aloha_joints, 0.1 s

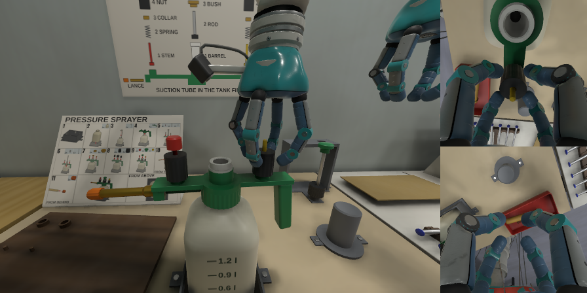R joints 112 46 -94 83 -63 85 15, 501 -142 329, -1 0 -100, -76 -64 1, 29, tips 0 -21 123, 21 0 123, 0 21 123, -21 0 123. L joints 114 38 -97 107 -67 68 159, 380 52 247, -1 1 -100, 25 97 0, 37, tips 0 25 123, 24 0 123, 0 -25 124, -24 0 123. Torso joints 433. Base. Head 22 17. Camera 164 34 321, 89 35 -30, 37 -93 0
[1.996, 0.660, -1.700, 1.864, -1.167, 1.191, 2.779, 0.29, 0.000, 0.025, 0.123, 0.024, 0.000, 0.123, 0.000, -0.025, 0.124, -0.024, 0.000, 0.123, 1.962, 0.803, -1.640, 1.441, -1.093, 1.477, 0.261, 0.23, 0.000, -0.021, 0.123, 0.021, 0.000, 0.123, 0.000, 0.021, 0.123, -0.021, 0.000, 0.123, 0.433, 0.000, 0.000, 0.000, 0.376, 0.300]

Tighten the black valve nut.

[1.997, 0.661, -1.700, 1.867, -1.169, 1.190, 2.778, 0.29, 0.000, 0.024, 0.123, 0.025, 0.000, 0.123, 0.000, -0.025, 0.124, -0.025, 0.000, 0.123, 1.962, 0.804, -1.640, 1.442, -1.093, 1.477, 0.261, 0.23, 0.000, -0.021, 0.123, 0.021, 0.000, 0.123, 0.000, 0.022, 0.123, -0.022, 0.000, 0.123, 0.433, 0.000, 0.000, 0.000, 0.376, 0.300]
